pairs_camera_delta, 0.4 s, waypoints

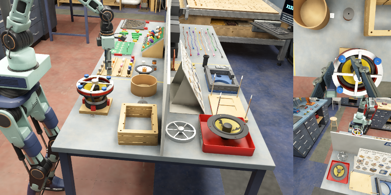R -200 -155 1415, -4 85 52, 26 51 -82, 50. Base. Camera 831, 4 -85 -53

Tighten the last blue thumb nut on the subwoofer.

position x=-32 y=-55 z=-84 rotation rx=-0.3 ry=+7.2 rz=+4.7 | base forward=+0 left=+0 turn_left=+0.0
